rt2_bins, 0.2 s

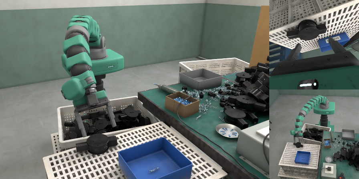R 867 -265 40, 61 5 -79, 1 100 8, 94. Camera 1513 -467 473, -81 43 -40, 46 89 0

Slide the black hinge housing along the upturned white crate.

0 126 130 130 127 136 96 36
